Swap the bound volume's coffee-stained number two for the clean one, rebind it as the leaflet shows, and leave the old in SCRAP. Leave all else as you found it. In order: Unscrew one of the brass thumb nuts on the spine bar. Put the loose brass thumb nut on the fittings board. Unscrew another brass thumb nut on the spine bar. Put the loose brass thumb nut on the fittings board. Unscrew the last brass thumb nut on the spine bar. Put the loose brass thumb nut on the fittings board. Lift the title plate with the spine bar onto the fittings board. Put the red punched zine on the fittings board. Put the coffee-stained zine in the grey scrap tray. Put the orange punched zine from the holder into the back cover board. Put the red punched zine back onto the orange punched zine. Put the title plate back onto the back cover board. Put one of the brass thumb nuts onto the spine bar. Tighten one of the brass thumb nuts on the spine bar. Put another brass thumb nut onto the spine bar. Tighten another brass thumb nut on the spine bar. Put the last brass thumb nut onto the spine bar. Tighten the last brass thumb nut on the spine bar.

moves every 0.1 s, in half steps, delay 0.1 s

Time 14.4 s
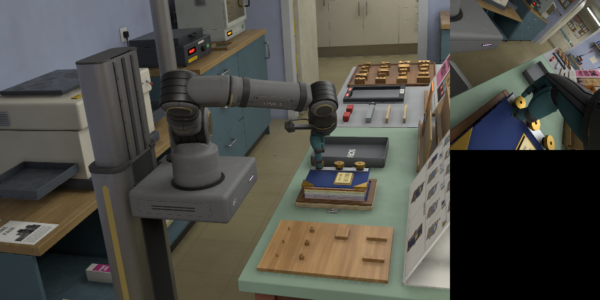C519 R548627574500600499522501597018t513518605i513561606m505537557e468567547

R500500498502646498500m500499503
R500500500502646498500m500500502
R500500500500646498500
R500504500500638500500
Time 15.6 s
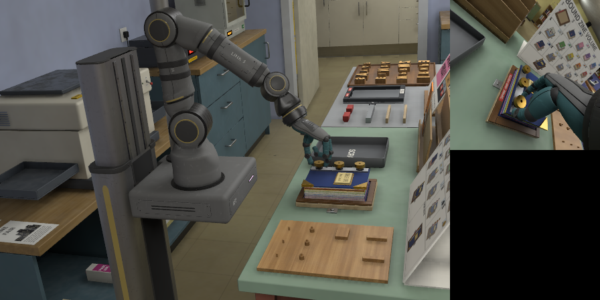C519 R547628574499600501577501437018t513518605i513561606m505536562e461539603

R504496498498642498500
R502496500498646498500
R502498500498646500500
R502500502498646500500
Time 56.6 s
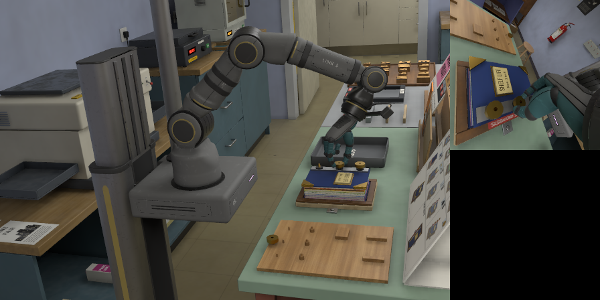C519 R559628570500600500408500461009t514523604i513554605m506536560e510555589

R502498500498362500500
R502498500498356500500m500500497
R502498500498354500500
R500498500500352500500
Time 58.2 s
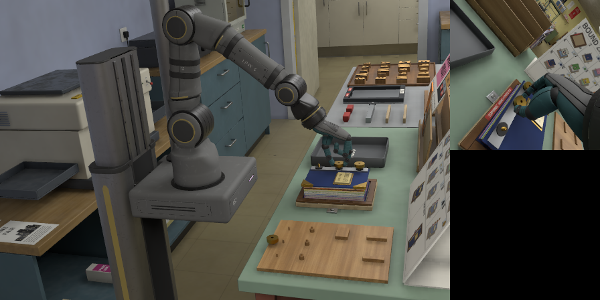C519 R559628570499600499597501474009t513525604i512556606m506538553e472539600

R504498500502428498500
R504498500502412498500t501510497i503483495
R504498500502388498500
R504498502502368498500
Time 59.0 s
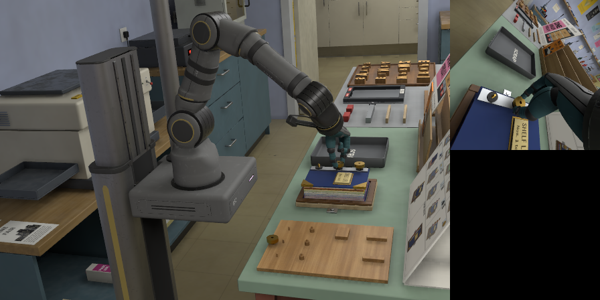C519 R560627570500600499561500579010t513523604i513553605m506538552e489543591

R498498500502352502500
R498498500500354502500
R498498498500354502500
R500498498500366500500
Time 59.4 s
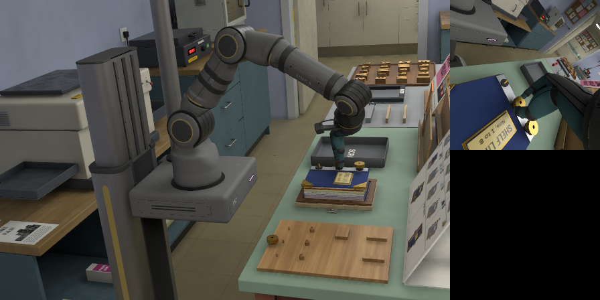C519 R559627571500600500486501599010t513523604i513553605m506538552e503552585

R500498498502384500500
R500498498500418500500e531524513
R500498500500452500500
hold
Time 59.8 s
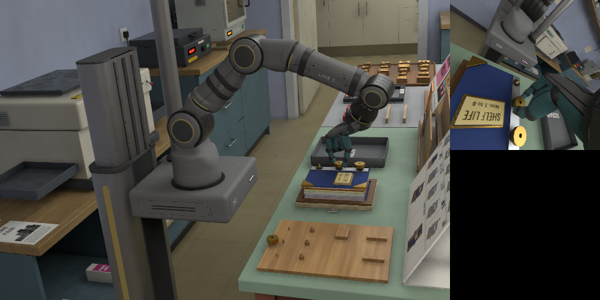C519 R559627570500600500432500574010t513523604i513553605m506538552e511558584

hold
hold
hold
R500498498500516500500t500510498i501491497
R500498498500534500500t500502500i500498500
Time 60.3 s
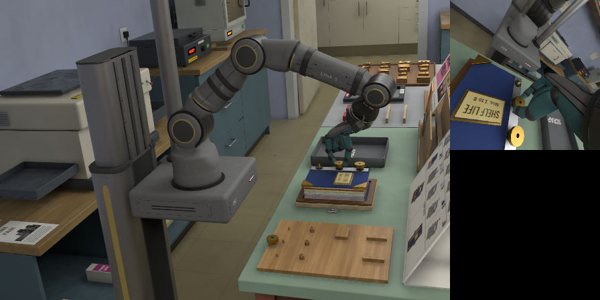C519 R559627570500600500428500570010t513523604i513553605m506538552e512559585

R498498498500560500500t500499500i500501500
R500498498500582500500t500499500i500501500
R500498500500606500500t501498500i500502500
R500498500500626500500t501498500i500502500
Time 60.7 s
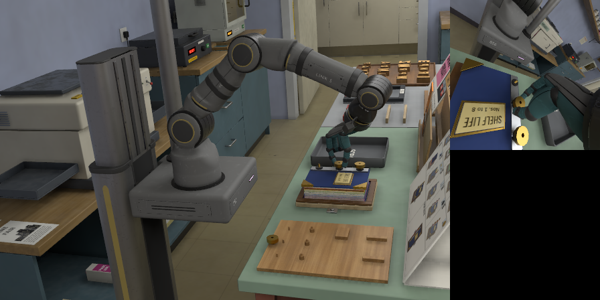C519 R559627570500600500448501585013t513521605i513555606m506538552e510557585

R498498498502638500500t501496500i500504500
R498498498502644500500t501496500
R498498498502646500500t500498500i500503500m500500502
R500498498502646500500t499500500m500499505
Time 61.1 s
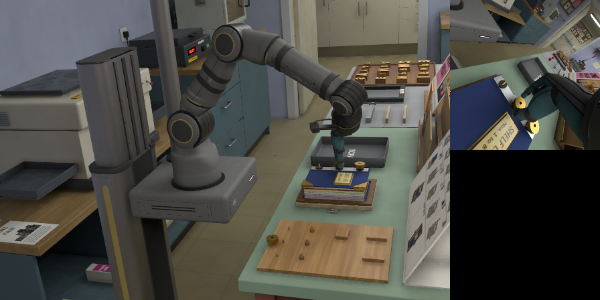C519 R559627570500600499515501599018t513518605i513559606m506538552e500549586

R500498500500644498500t499501500m500498506
R498500498500644498500m500499506
R498500498500640500500t500501500m499500505
R498500498500636500500
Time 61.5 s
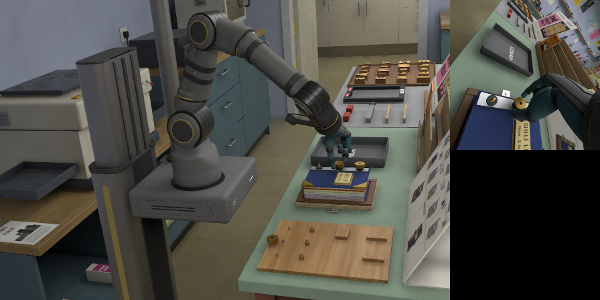C519 R560627570500600500581500559018t513518605i513560606m506536558e485542593

R500498498500616500500
R502498500498594498500
R502496500498576498500m500500501
R504498500498566498500
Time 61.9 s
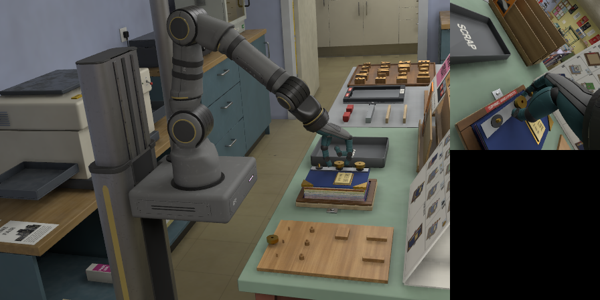C519 R559628570498600500600502496018t513518605i513561606m505536561e474539598

R504498500500564498500
R504498500500564498500
R502498498500564498500
R502498498500566498500
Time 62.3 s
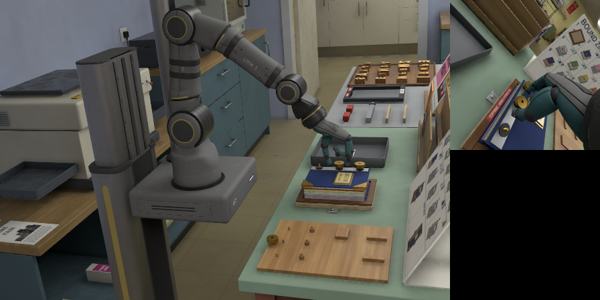C519 R559628571499600500593501462018t513518605i513561606m505536562e472539600

R502498496498568498500
R502498496498584498500
R502498496498608498500
R502496496498630498500
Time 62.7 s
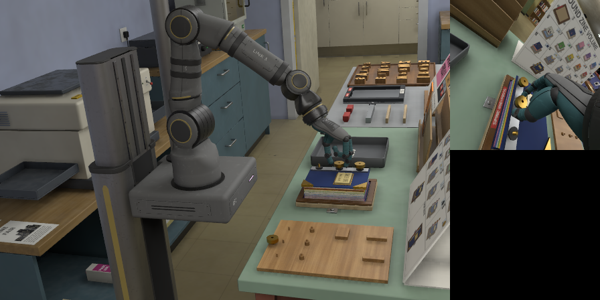C519 R559628571499600501573501432018t513518605i513561606m505536562e473539601

R504496496498642498500
R502498498498646500500
R500500500498646502500
R498502500500646502500
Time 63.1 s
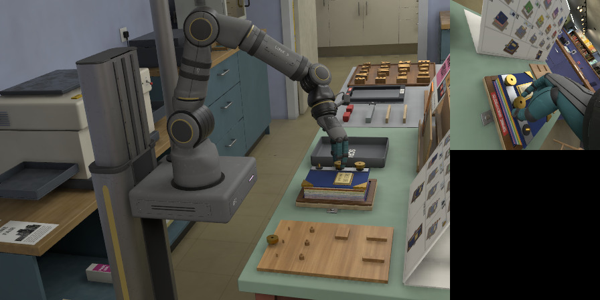C519 R560627570501600501510501401018t513518605i513561606m505536562e485541597

R498502500500646502500
R500500500500646502500
R500500500500644502500
R500500500500632502500
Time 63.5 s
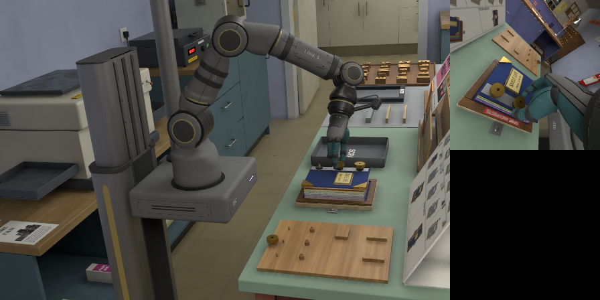C519 R559627570501600500437501423018t513518605i513561606m505536562e502549593

R500500500500616502500e547546468
R500500500500582502500
R500500498500548500500
hold
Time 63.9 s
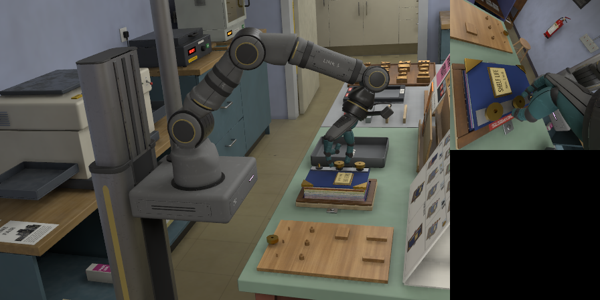C519 R559627570500600500402500478018t513518605i513561606m505536562e511556589

hold
hold
hold
Rt500505500i500494500
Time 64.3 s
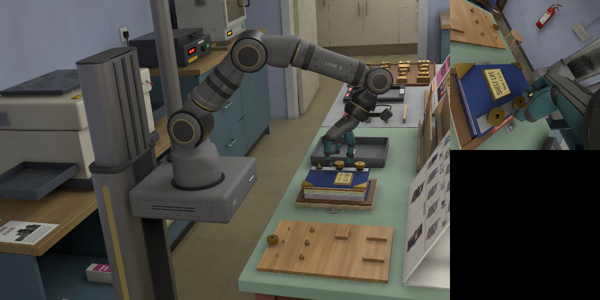C519 R559627570500600500401500487018t513518605i513561606m505536562e511557588

R498500500502498500500t500506500i500493500
R498500498500496500500t500506500i500493500
R498500498500492500500t500505500i500497500
R500500498500486500500t500504499i500494499
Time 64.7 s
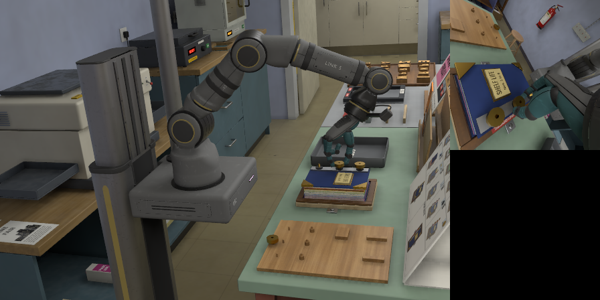C519 R559627570500600500401500486012t513522605i513556606m505536562e511557588

R500500498500478500500t500509497i501489497m500500498
R500500498500458500500t501514496i502485495m500500497
R500500498500434500500t501514496
R500498500500404500500t501515496i503484495m500500497
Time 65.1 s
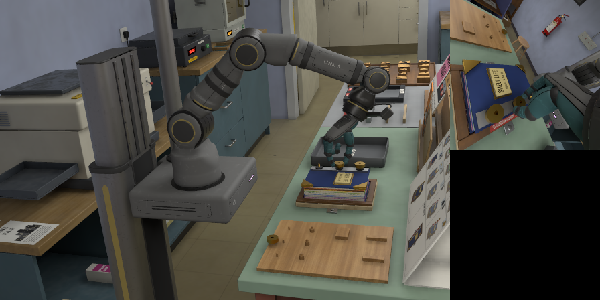C519 R559627570500600500404500472010t513523605i513554606m505536560e510556589

R500498500500378500500
R500498500500362500500m500500497
R500498500500356500500
R500498500498354500500
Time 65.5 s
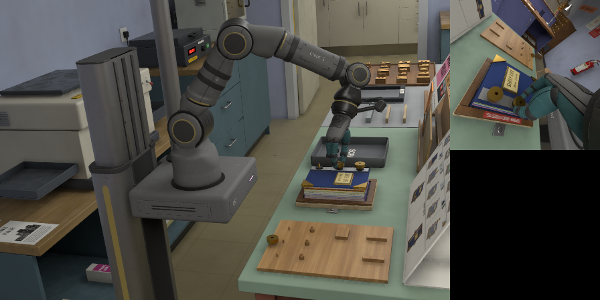C519 R559627570501600500440501420009t513523605i513554606m505536557e503549593

R500498500498352500500m500500497
R500498500498352500500
R500498500500354500500
R500498500500360500500
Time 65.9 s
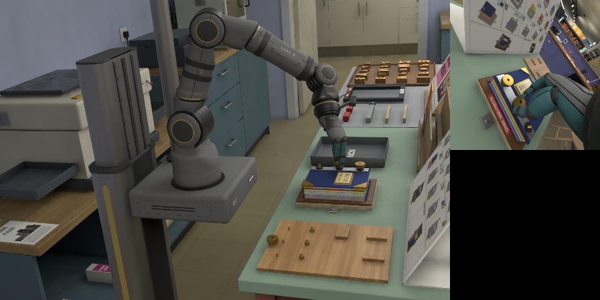C519 R559627570500600500515500401009t513523605i513554606m505536554e487542597

R498500502500368500500m500501499
R500500502500384500500
R500498500500404498500
R500498500500422498500
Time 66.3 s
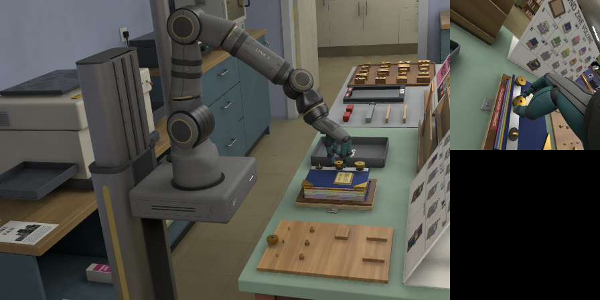C519 R559627570499600500575501434009t513525604i513556606m505537553e474539601

R500498498500432498500
R500498498500438498500
R502500498500436500500
R502500498502434500500
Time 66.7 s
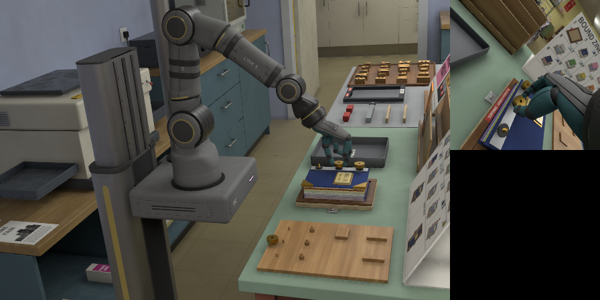C519 R559627570499600499594500467009t513525604i513556606m505537553e471539600

R502498500502430500500
R502498500502426498500
R502498500502408498500
R502498502504386498500
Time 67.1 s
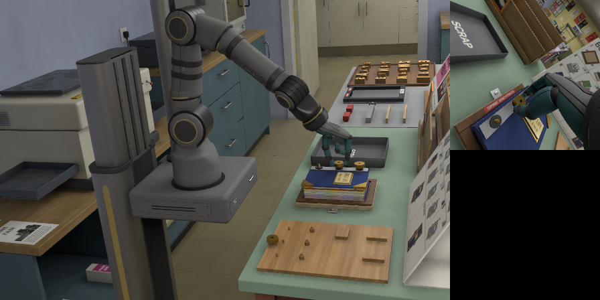C519 R559627570499600499600501503009t513525604i513556606m505537553e474539598

R502498500504368498500
R502498500504358498500
R502498500504352500500
R500498500502352500500
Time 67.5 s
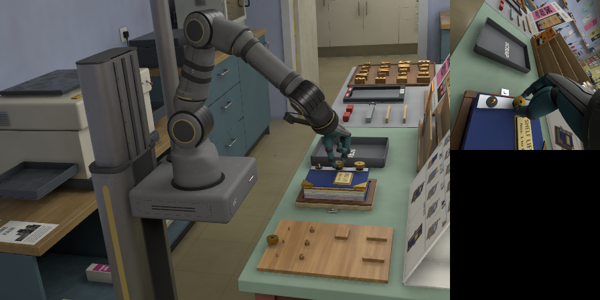C519 R559627570500600499575501566009t513525604i513556606m505537553e485542593

R500498500502352500500
R498498500502354500500
R498498500502354502500
R498498500500354502500
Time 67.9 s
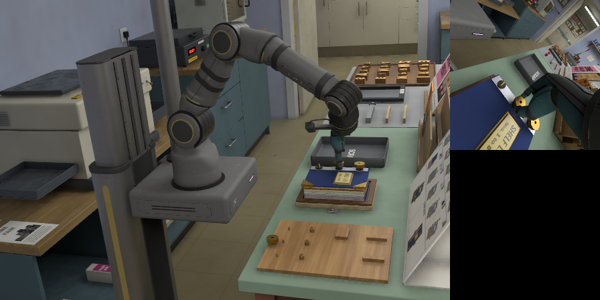C519 R559627570501600499504501600010t512524605i513555606m505537553e500549586

R498498498500366502500
R500498498500386502500
R500498498500422500500
R500498498500456500500
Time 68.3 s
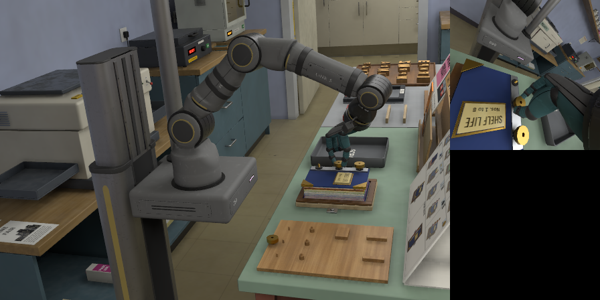C519 R559627570500600500438500579010t512524605i513555606m505537553e510557584

hold
hold
hold
hold
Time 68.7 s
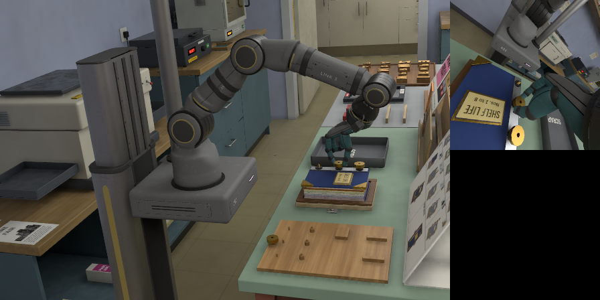C519 R559627570500600500429500570010t512524605i513555606m505537553e512559585

R498498500500516500500t502508498i501490497
R498498500500534500500t500501500i500498500
R498498500500560500500t500499500i500501500e484484499
R498498498500582500500t500499500i500502500
R500500498500606500500t501499500i500503500
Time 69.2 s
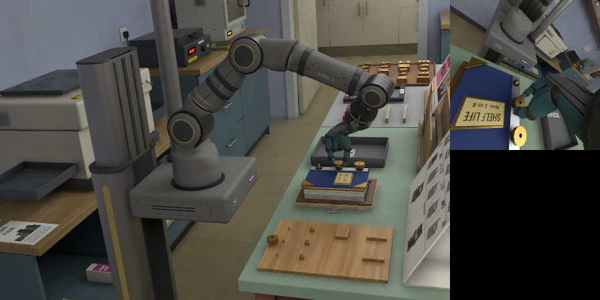C519 R559627570500600500439500579012t512522605i513555606m505537553e511558585

R500500498500626500500t501498500i500503500
R500498498502638500500t501495500i500505500m500499503
R498498500502644498500t501495499i500503499m500500505
R498498500502644498500t500498499m500499506
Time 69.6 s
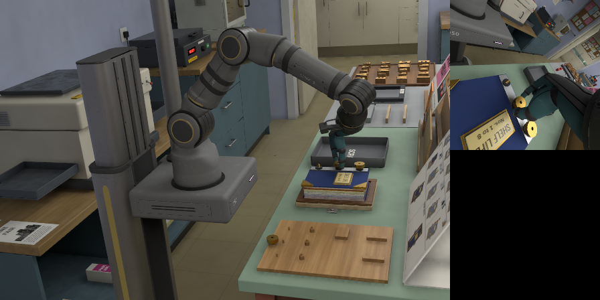C519 R559627570500600499496501600016t513520605i513559606m505537553e503552585

R498498500500644498500m500500505
R500498498500644500500t500501500m500500504
R500498498500644500500m500500503
R498500498502642500500
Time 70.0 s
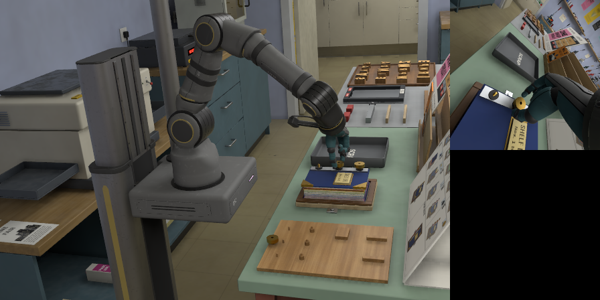C519 R559627570500600499568501574019t513518604i513561605m505536560e489543591

R498500498500636500500
R498500498500618498500i499499500
R502498498498596498500
R502496498498578496500
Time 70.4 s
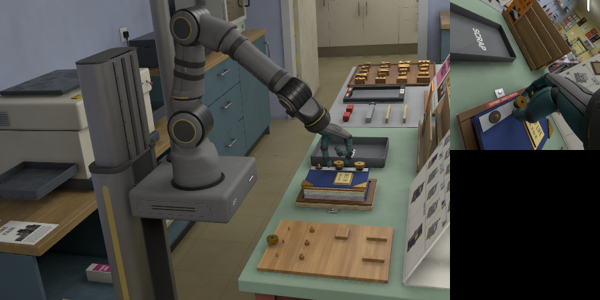C519 R558628570498600500600502508018t513518604i513561605m505536562e476539597

R504496500498568498500
R504496500500564498500
R504498500500564498500
R504498498500566498500
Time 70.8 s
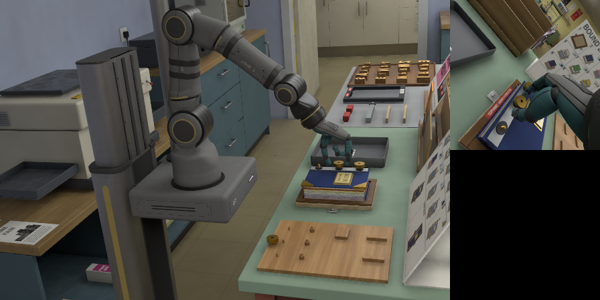C519 R559627570499600500595501469018t513518604i512560605m505536562e471539600

R502498498500568498500
R502498496498572498500
R502498496498590498500
R502498496498612500500
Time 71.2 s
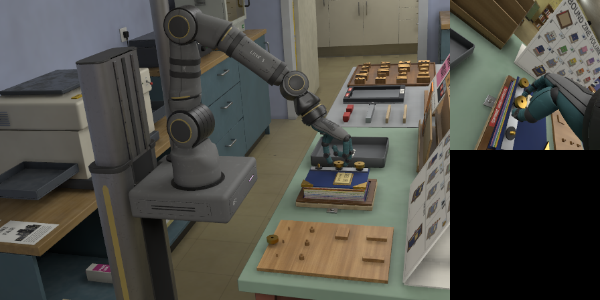C519 R559627571499600501578501438018t513518604i512561605m505536562e472539601

R504496496498632498500
R504496496498642498500
R502498498498646500500
R500500500498646502500
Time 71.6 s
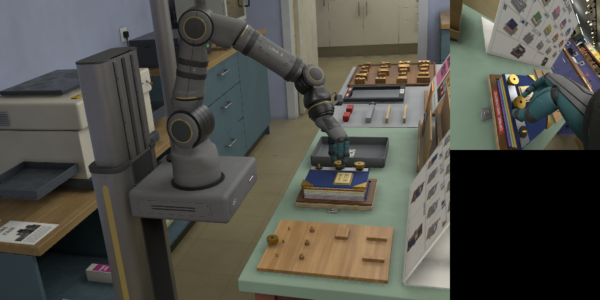C519 R559627570500600501526501403018t513518604i512560605m505536562e482540598

R498502500500646502500
R498502500500646502500
R498502500500646502500
R500500500500644502500
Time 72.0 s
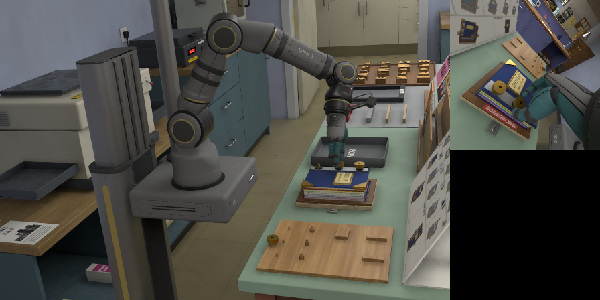C519 R559627570501600500450501414018t513518604i512560605m505536562e498547594

R500500500500630502500
R500500500500610502500
R500500500500576502500
hold
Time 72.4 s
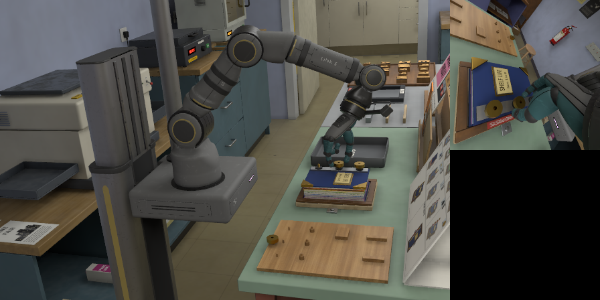C519 R559627570501600500405500469018t513518604i512560605m505536562e510555590

hold
hold
hold
hold
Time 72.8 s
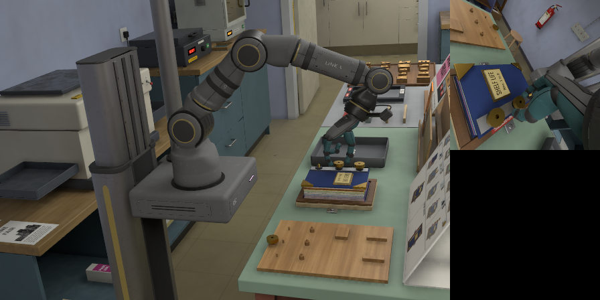C519 R559627570500600500401500487018t513518604i512560605m505536562e511557589

Rt500504500i500495500
R498500498500498500500
R498500498500496500500t500504500i500495500e496498494
R498500498500492500500t500504500i501495500
R500500498500486500500t500499500i500499500
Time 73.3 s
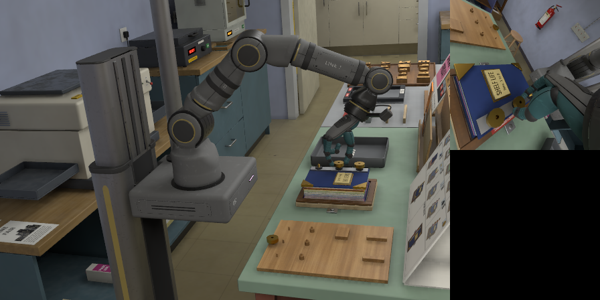C519 R559627570500600500401500486013t513521604i512557605m505536562e511557589

R500500498500478500500t500505499i501494498
R500500498500458500500t501510498i502490497m500500498
R500498500500434498500t501514497i502487496m500500497
R500498500500404498500
